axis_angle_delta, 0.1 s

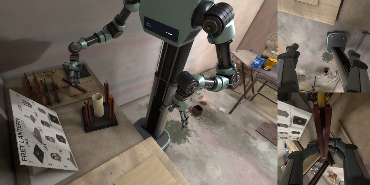R 478 -342 974, 39 46 -79, -63 -50 -60, 18, tips 0 -18 144, 12 16 146, -12 17 146. L 269 286 1055, 0 0 -100, 0 -100 0, 126, tips 0 75 145, 12 -74 147, -12 -74 147. Base. Camera 804 472 1669, -58 -47 -67, -70 71 11

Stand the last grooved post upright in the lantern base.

right position: 0.3 3.0 1.3; rotation: -0.23 -0.67 0.71 22.5; gripper: 0.3; thumb: 0.0 2.3 -1.1; index: 0.0 -1.9 -0.7; middle: 0.0 -1.9 -0.8
left position: 0.0 0.0 0.0
base: 0.0 0.0 0.0
